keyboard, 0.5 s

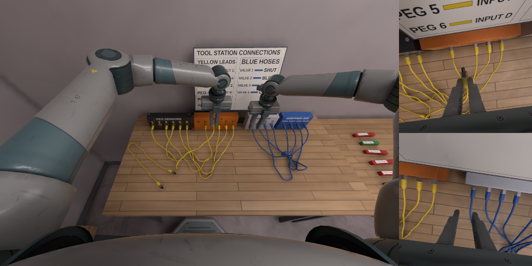R 297 587 491, -1 100 0, 100 1 0, 30. L 68 540 471, -1 100 0, 100 1 0, 12. Base. Head 0 52. Camera 701, -1 79 61, 100 1 0

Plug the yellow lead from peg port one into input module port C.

R> a6 r2 s1 L> a6 r1 s1 x12 B 1 -4 0.1
